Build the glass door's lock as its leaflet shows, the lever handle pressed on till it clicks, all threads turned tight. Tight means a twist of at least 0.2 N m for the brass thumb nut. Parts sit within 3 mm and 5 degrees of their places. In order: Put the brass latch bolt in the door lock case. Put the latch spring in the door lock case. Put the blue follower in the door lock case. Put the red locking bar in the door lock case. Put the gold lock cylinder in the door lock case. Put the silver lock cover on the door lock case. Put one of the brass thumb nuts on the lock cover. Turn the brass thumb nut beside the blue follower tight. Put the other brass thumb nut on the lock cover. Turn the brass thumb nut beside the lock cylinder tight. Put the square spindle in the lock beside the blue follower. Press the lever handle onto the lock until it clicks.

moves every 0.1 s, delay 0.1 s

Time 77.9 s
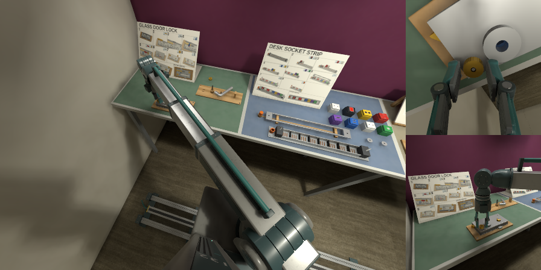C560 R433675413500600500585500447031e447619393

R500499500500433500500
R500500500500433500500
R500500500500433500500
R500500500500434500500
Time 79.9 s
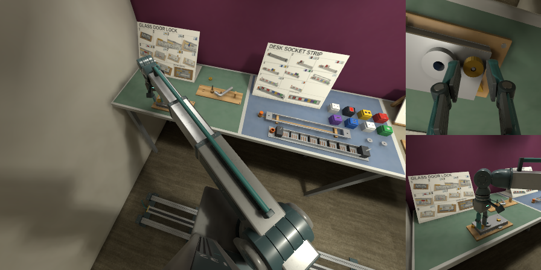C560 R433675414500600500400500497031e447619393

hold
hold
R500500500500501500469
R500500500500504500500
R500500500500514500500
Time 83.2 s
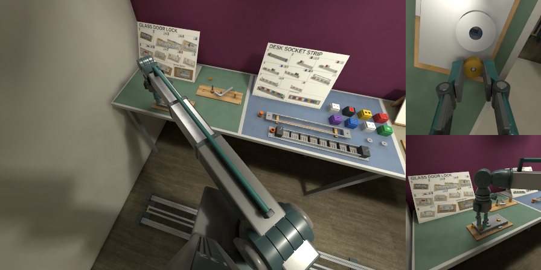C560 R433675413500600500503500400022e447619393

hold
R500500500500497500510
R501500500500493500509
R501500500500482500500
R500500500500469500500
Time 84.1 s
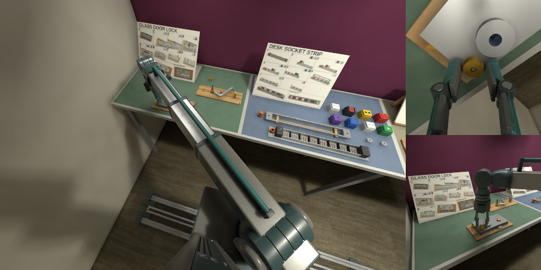C560 R433675413500600500569500428031e447619393

R500500500500433500500
R500500500500432500500
R500500500500432500500
R500500500500432500500
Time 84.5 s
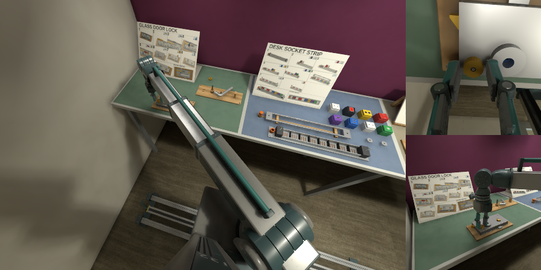C560 R433675413500600500600500492031e447619393

R500500500500432500500
R500500500500432500500
R498500501500432500500
R497500501500433500500
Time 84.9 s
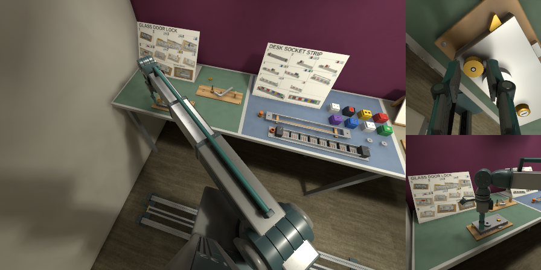C560 R433675413500600500573500569031e447619393

R496501500500433500500
R496501498500432500500
R498502497500432500500
R499502497501433500500
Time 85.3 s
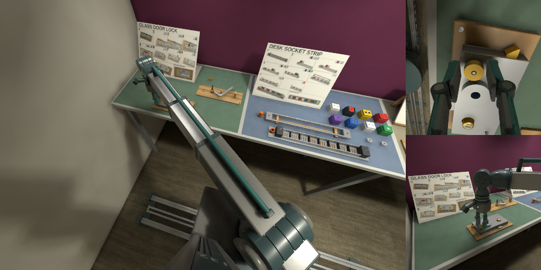C560 R432676413500600500487500599031e446619393

R501503497501439500500
R501502498500448500500
R501501499500467500500
R501501500500484500500
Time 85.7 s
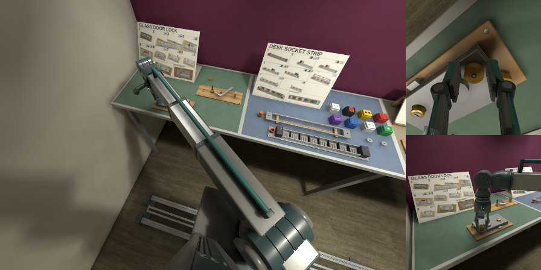C560 R432676412500600500433500574031e446620392

hold
R500500500
hold
R500500500500500500469
R500500500500501500500
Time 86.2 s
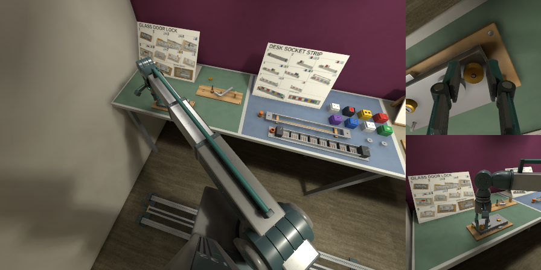C560 R432677412500600500427500569031e446620392

R500500500500504500500
R500500500500514500500
R499500501500526500500
R499500502500543500500
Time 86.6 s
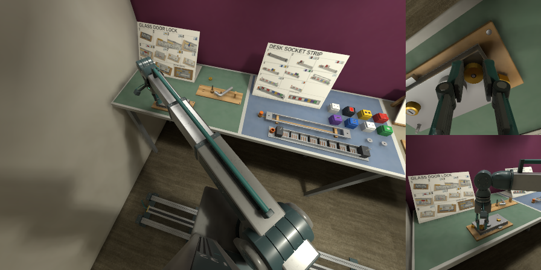C560 R432677412500600500434500575023e446620392

R499500503500556500500
R499500503500565500500
R500500504500568500500
R501500504500569500500
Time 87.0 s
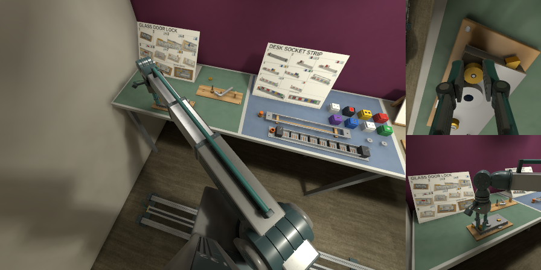C560 R432677413500600500497500600022e446620392

R501500504500568500500
R502500503500562500500
R502500502500552500500
R502500501500534500500
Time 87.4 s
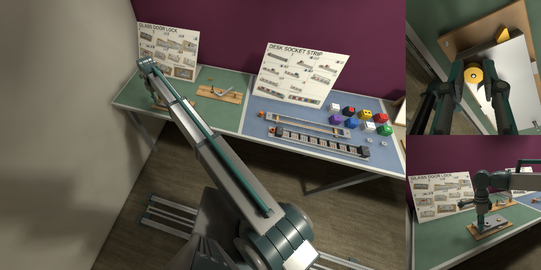C560 R432677415500600500574500567022e446620394

R501500501
hold
R500500500500501500500
hold
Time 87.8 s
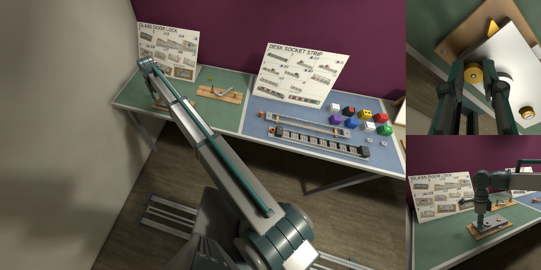C560 R432677415500600500583500555022e446620394

hold
R500500500500497500510
R500500500500492500509
R499500500500481500500
R499500499500470500500
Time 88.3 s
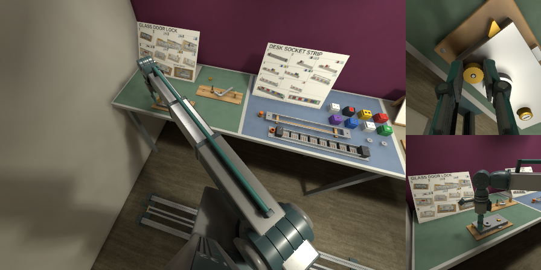C560 R432677415500600500580500560029e446620394

R498500498500458500500
R498500497500451500500
R499500497500446500500
R499500497500445500500
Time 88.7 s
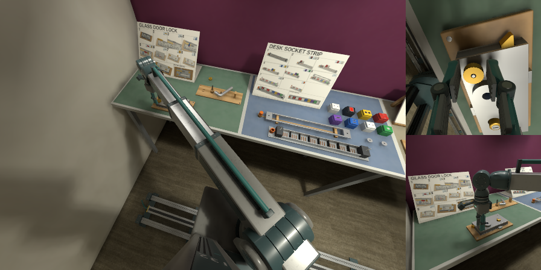C560 R432677414500600500532500595031e446620393

R500500497500444500500
R500499497500445500500
R501499497500450500500
R501500498500458500500
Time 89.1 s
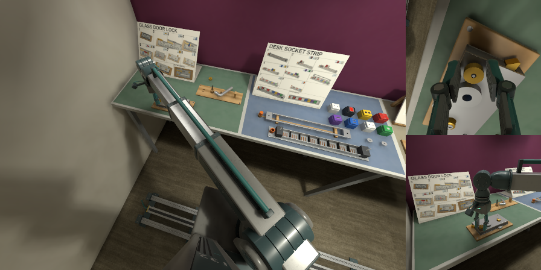C560 R432676413500600500466500594031e446620392

R501500499500473500500
R500500500500487500500
R500500500500496500500
hold
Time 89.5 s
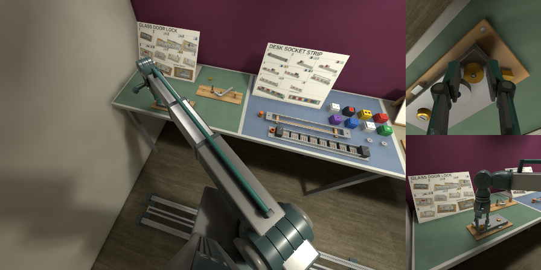C560 R432676413500600500445500583031e446620392

hold
R500500500500501500469
R500500500500504500500
R500500501500513500500
R500500501500525500500
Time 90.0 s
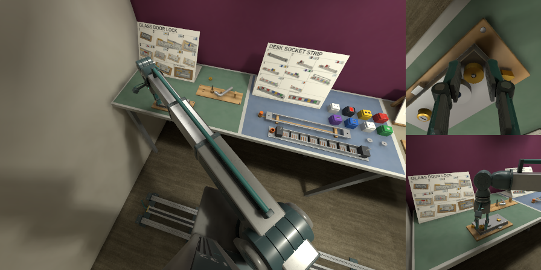C560 R432676413500600500449500586023e446620392

R499500502500539500500
R499500503500550500500
R500500503500556500500
R500500503500559500500
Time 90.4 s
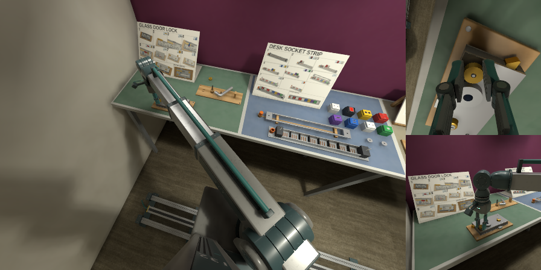C560 R432676413500600500493500600022e446620393

R501500503500559500500
R502500503500558500500
R502500502500553500500
R502500502500545500500
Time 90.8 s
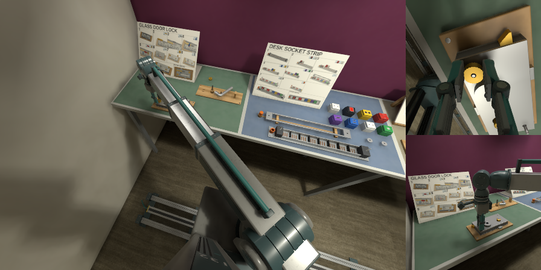C560 R432677414500600500566500575022e446620394

R501500501500529500500
hold
hold
hold
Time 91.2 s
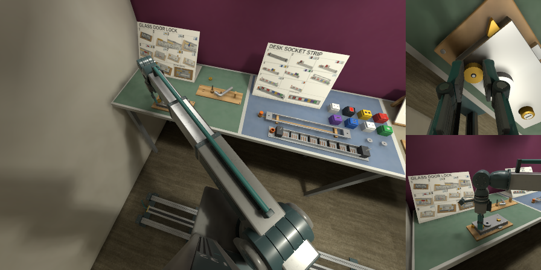C560 R432677415500600500583500556022e446620394

hold
R500500500500500500510
R500500500500499500509
R500500500500496500500
R500500500500492500500
R499500499500482500500
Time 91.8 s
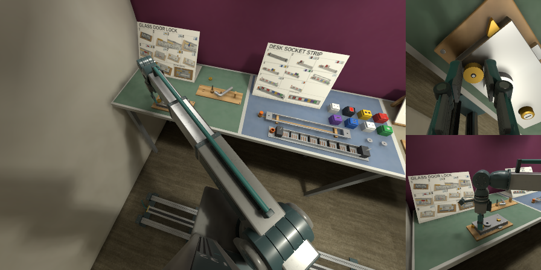C560 R432677415500600500582500557031e446620394

R499500499500470500500
R498500498500458500500
R499500498500450500500
R499500497500446500500
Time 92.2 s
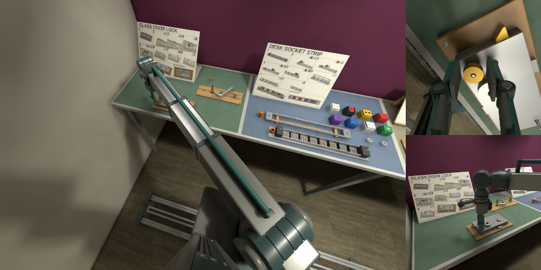C560 R432677414500600500554500584031e446620393

R499500497500445500500
R499500497500445500500
R500500497500446500500
R501500497500450500500
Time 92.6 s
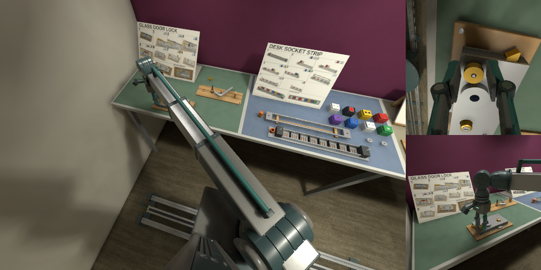C560 R432677413500600500498500600031e446620393

R501500498500458500500
R501500499500473500500
R500500500500487500500
hold
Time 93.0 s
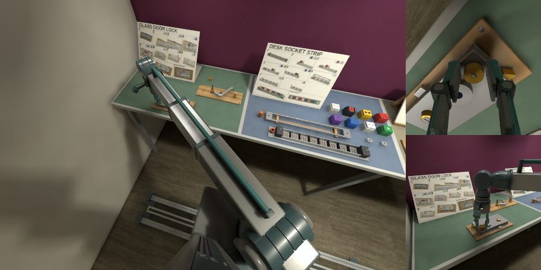C560 R432677413500600500446500584031e446620392

R500500500
hold
R500500500500500500469
R500500500500501500500
hold
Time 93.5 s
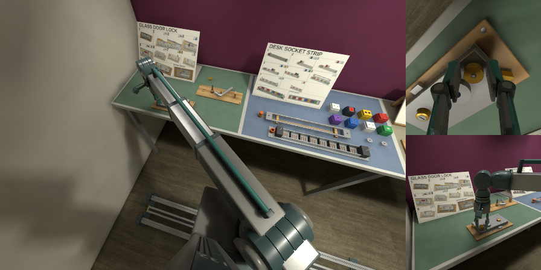C560 R432677413500600500445500583031e446620392

R500500500500502500500
R500500500500504500500
R500500501500514500500
R500500501500525500500
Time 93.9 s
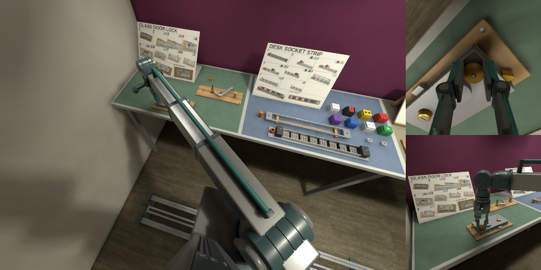C560 R432677413500600500448500585022e446620392

R500500502500540500500
R500500503500552500500
R500500503500559500500
R501500503500559500500
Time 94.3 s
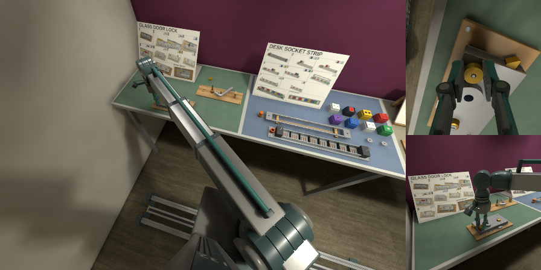C560 R432677414500600500505500600022e446620393

R501500503500549500500
R501500502500538500500
R501500501500526500500
R501500501500517500500
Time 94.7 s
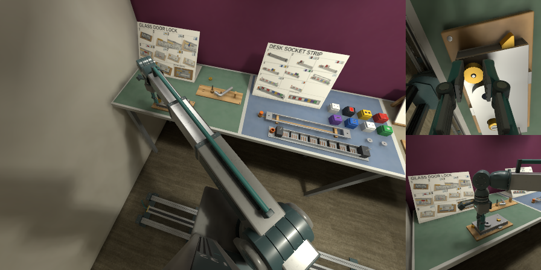C560 R432677414500600500550500587022e446620394

hold
R500500500500505500500
hold
hold
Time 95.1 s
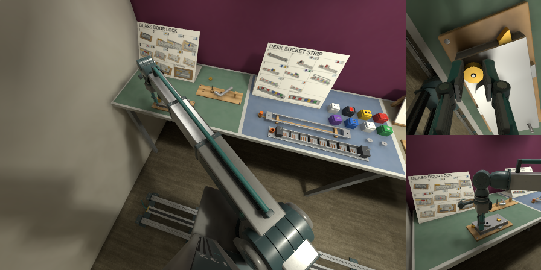C560 R432677414500600500558500581023e446620394

hold
R500500501500502500510
R500500501500502500508
hold
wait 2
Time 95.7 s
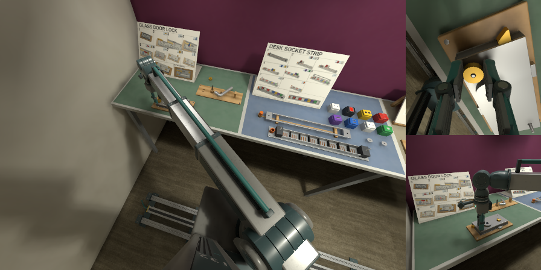C560 R432677415500600500559500581031e446620394

hold
R500495499
R500487499
R507483505500496500500
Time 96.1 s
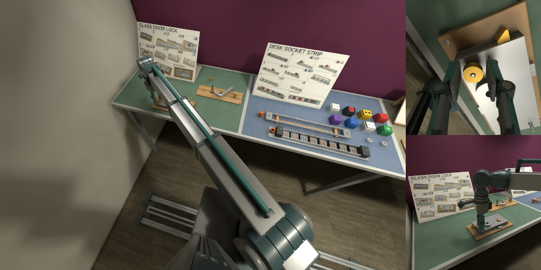C560 R432675414500600500560500580031e446618394

R521484516500490500500
R537490527500483500500
R547495535500478500500
R552498538500476500500
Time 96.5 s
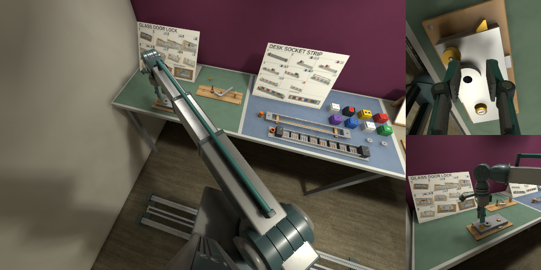C560 R443671422500600500545500589031e455615401

R554500540500475499500
R555500540501475499500
R555500540501474500500
R555500540500474500500
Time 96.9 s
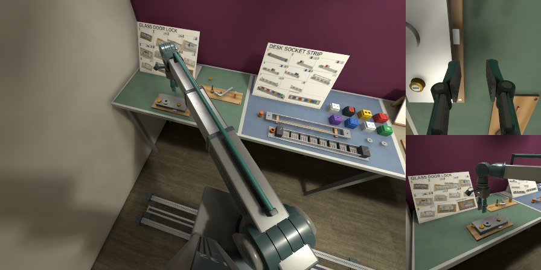C560 R462670436500600500515500599031e472614414

R555500540500475500500
R555501540500475500500
R554500540501475500500
R554500540501474499500
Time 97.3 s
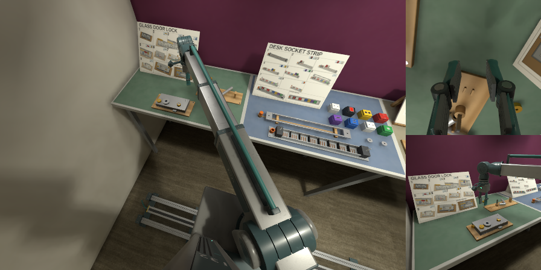C560 R482670451499600500484500599031e489615427

R555500540500474499500
R555500540500475499500
R555500540500475500500
R549502536501477500500
